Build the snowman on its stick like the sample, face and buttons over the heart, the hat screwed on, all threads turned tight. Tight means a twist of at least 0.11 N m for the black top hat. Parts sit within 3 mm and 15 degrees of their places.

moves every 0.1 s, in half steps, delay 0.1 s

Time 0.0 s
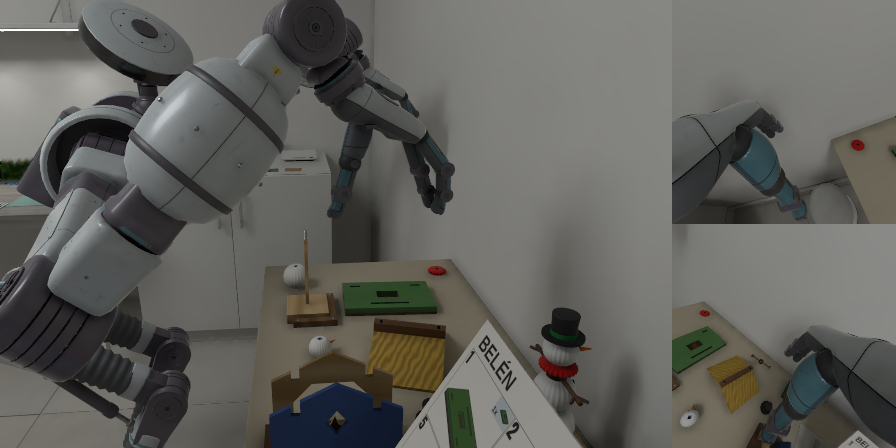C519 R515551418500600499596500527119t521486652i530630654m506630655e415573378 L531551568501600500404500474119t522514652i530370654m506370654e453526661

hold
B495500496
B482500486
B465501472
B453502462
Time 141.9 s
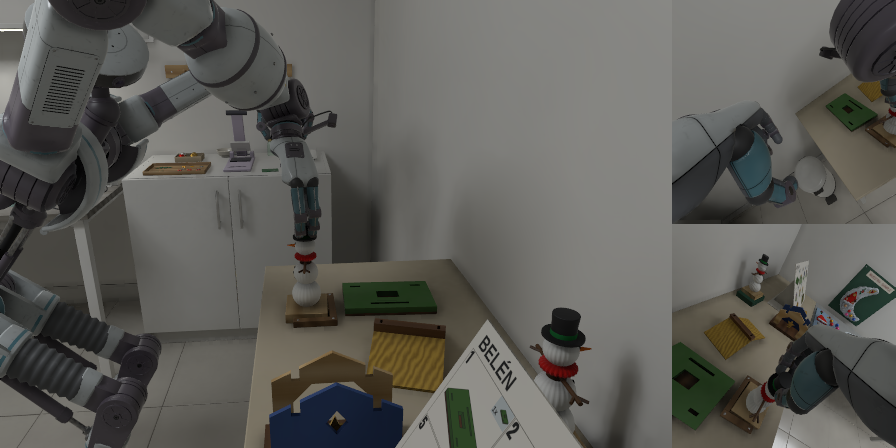C519 R482582482500600500516500401024t519536653i534580654m509581655e423475425 L468549557501600500400501499041t522484647i522399648m509446593e418512669

R501482501t500496500i500505500m500505500e506522477
R500462500t502491501i499510500m500508500e492510480
R499434499500498500500t502487501i499512500m500509500e475490483
R497418497500494500500t502488500i500512500m500510500e463480485
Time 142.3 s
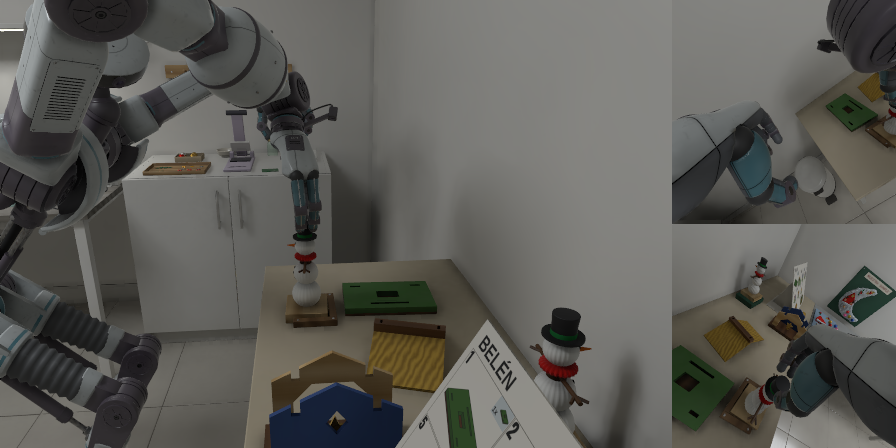C519 R482575482500600500516500401041t520527653i534589654m509589655e422478420 L468549557500600500400500499041t522484647i522399648m508446593e418512669

R500418494500484503500t501489500i500511500m500510500e459484475
R500436489501474504500t501492500i500508500m500509500
R503448492500468503500
R507448499500466500500
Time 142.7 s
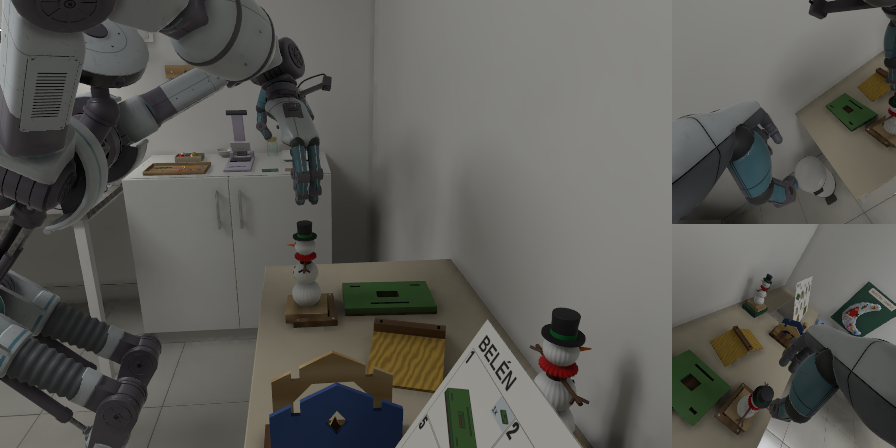C519 R482561481499600501531501405064t521516653i534600654m509600655e414477415 L468549557501600500400501499041t522484647i522399648m509446593e418512669

R506442509500466500500t500499500
R503438511500468497500
R497450508500474497500
R494468503500480497500
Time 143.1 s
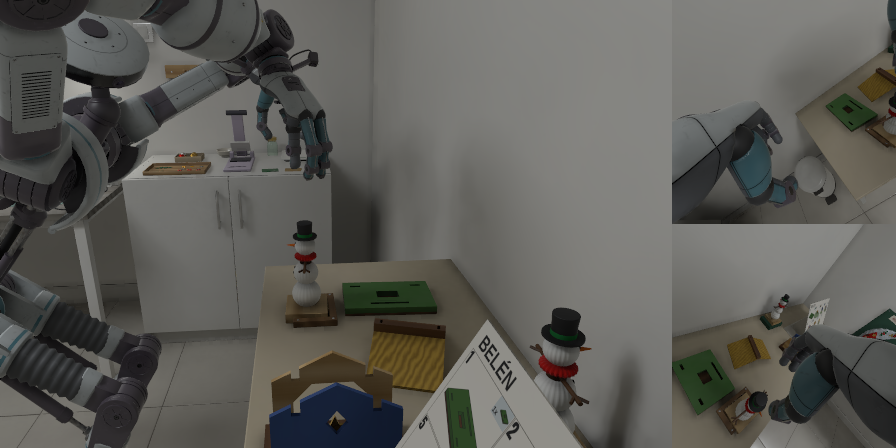C519 R483549482499600500551500414065t521515653i534601654m509601655e407476411 L468549557501600500400501499041t522484647i522399648m509446593e418512669

R497484500
hold
R499500501500500500500
hold
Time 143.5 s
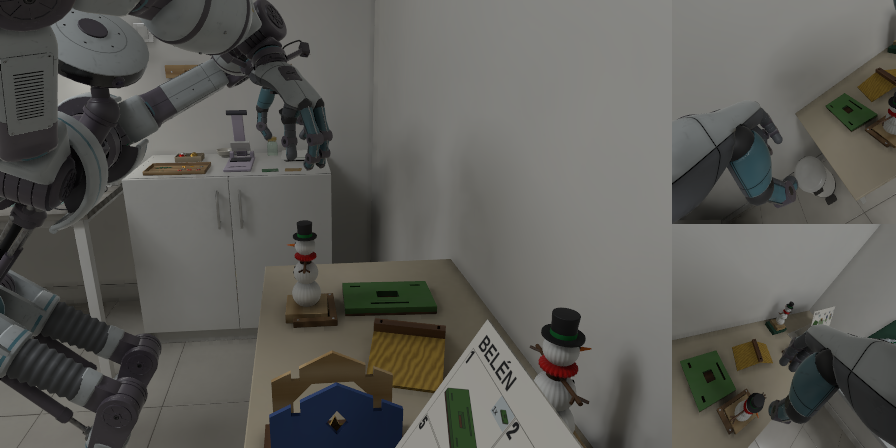C519 R482547482500600500555500417065t521515653i534601654m509601655e406476409 L468549557501600500400501499041t522484647i522399648m509446593e418512669

R500500500
hold
hold
hold
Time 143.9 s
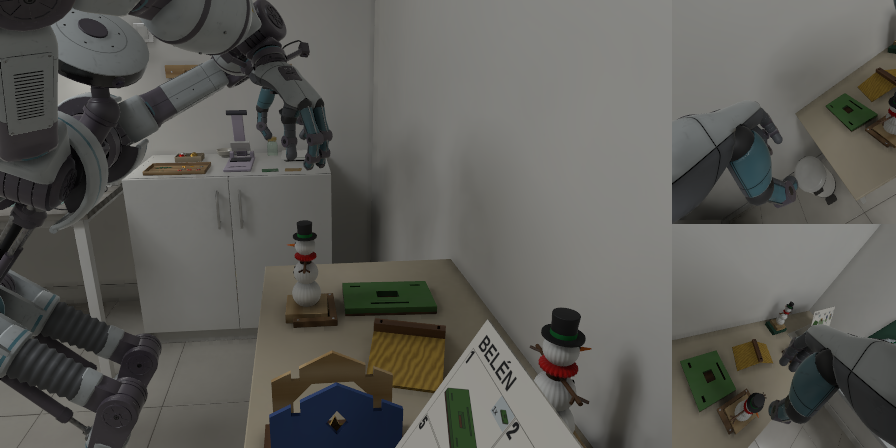C519 R482547482500600500555500417065t521515653i534601654m509601655e406476409 L468549557501600500400501499041t522484647i522399648m508446593e418512669

hold
hold
hold
hold
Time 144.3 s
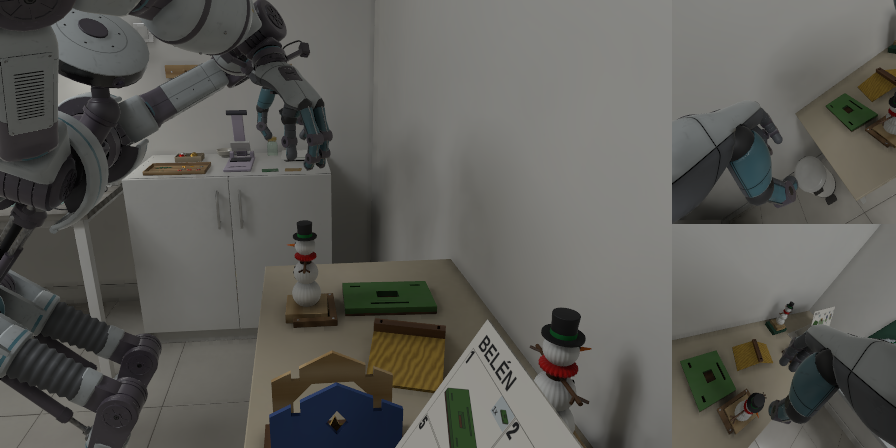C519 R482547482500600500555500417065t521515653i534601654m509601655e406476409 L468549557501600500400501499041t522484647i522399648m509446593e418512669

hold
hold
hold
hold
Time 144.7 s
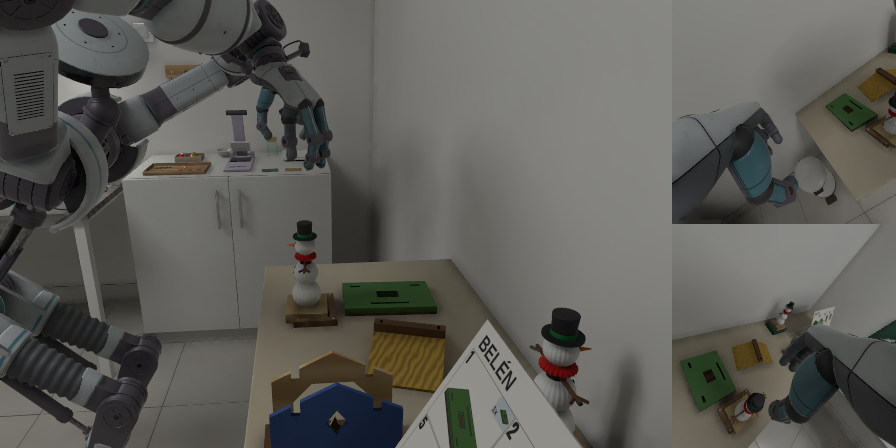C519 R482547482500600500555500417065t521515653i534601654m509601655e406476409 L468549557501600500400501499041t522484647i522399648m509446593e418512669

done
